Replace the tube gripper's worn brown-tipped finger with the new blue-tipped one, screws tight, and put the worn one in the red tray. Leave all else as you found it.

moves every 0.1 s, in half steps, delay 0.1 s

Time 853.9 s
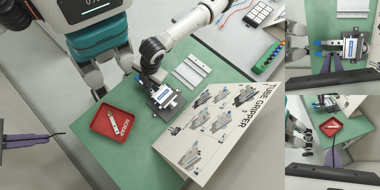C570 R418644259555582515526500403004e333592307 L508664319500600500581500441013e564588368

L500496500500464500500
L500496500500434500500
L500498500500406500500e500492500
L500500500500394500500
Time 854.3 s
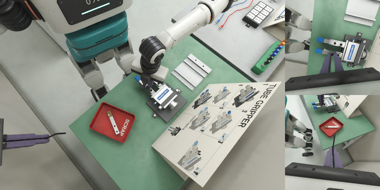C570 R418644259555582515526500403004e333592307 L508663319500600500594500467013e564588368

L500500500500392500500
L500500500500392500500
L500500500500392500500e498494499
L500500500500392500500
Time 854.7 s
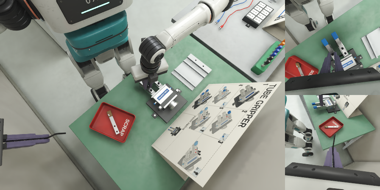C570 R418644259555582515526500403004e333592307 L508663319500600500589500546013e564587368

L500500500498392501500
L500500500498392501500
L501500502500392500500
L500500500500392500500e500492500
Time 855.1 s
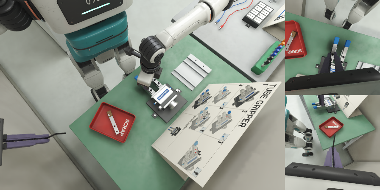C570 R418644259555582515526500403004e333592307 L508663319500600500526500596013e564586368

L500500500500392500500
L500500500500392500500
L500500500500392500500
L500500500498392501500
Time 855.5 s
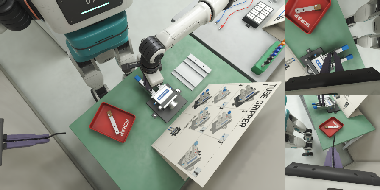C570 R418644259555582515526500403004e333592307 L508663319500600500439500579013e564585368

L500500500498392501500e501494502
L500500500500392500500
L499500498500392500500
L500500500500392500500e498492499
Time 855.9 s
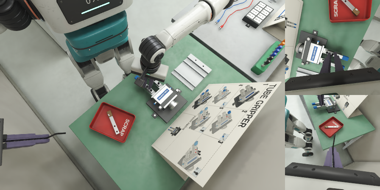C570 R418644259555582515526500403004e333592307 L508663319500600500400500509013e564585368

L500500500498392501500
L500500500500392500500
L500500500500392500500
L498500501500392500500
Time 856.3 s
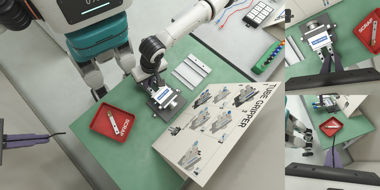C570 R418644259555582515526500403004e333592307 L508663319500600500419500441013e564583368

L500500500500396500500e501490502
L501502502500422500500
L500504500500450500500
L500506500500476500500
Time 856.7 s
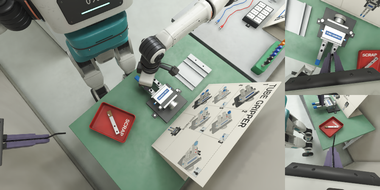C570 R418644259555582515526500403004e333592307 L508663319500600500480500402013e563582368

hold
L500500500500500500500
hold
L500500500500500500487
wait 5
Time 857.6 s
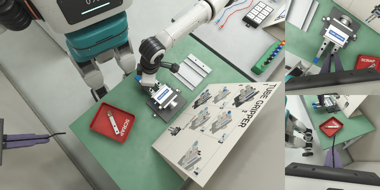C570 R418644259555582515526500403004e333592307 L508664319500600500490500400013e563583368

hold
hold
L500500500500508500500
L500500500500544500500
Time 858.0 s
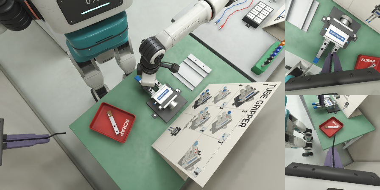C570 R418644259555582515526500403004e333592307 L508664319500600500490500400008e563583368

L500500500500584500500
L499500498500602500500
L499500498500606500500
L499500498500606500500e500498500
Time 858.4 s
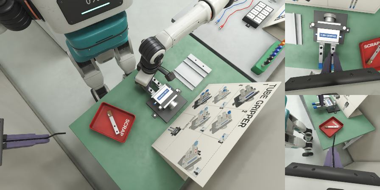C570 R418644259555582515526500403004e333592307 L508664319500600500441500419008e564584368

L499500498500606500500
L500500500500606500500
L499500498500604500500
L499500498500604500500
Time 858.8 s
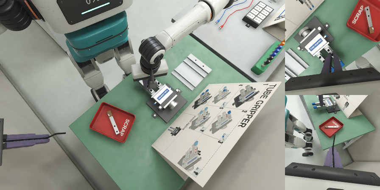C570 R418644259555582515526500403004e333592307 L508664319500600500401500487008e564584368

L499500498500606500500
L499500498500606500500e500498500
L499500498500606500500
L499500498500606500500
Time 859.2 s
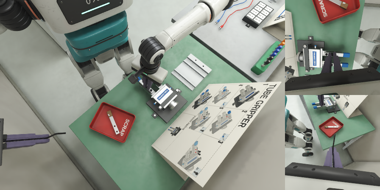C570 R418644259555582515526500403004e333592307 L508664319501600500422500562008e564585368

L500500500501606502500
L500500500501606502500
L500500500500606500500
L500500500500606500500e497500497
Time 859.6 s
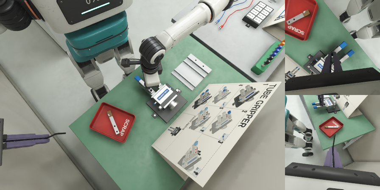C570 R418644259555582515526500403004e333592307 L508664319500600500491500600008e564586368

L500500500500606500500
L500500500500604500500
L500500500500604500500
L500500500500606500500
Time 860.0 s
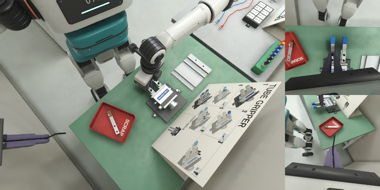C570 R418644259555582515526500403004e333592307 L508664319500600500565500576008e564587368

L500500500499606498500e500496500
L500500500499606498500
L500500500500606500500
L500500500502606499500
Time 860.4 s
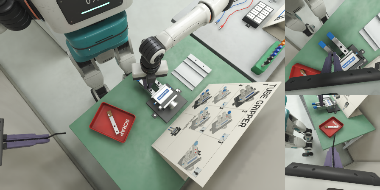C570 R418644259555582515526500403004e333592307 L508664319500600500600500505008e564587368

L500500500500598500510
L500500500500560500505
L500500500500522500500
hold
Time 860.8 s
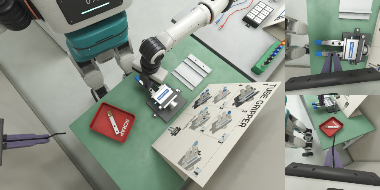C570 R418644259555582515526500403004e333592307 L508664319500600500582500443008e564588368

L500500500500496500500
L500496500500482500500
L500492500500464500500
L500494500500434500500e498488499
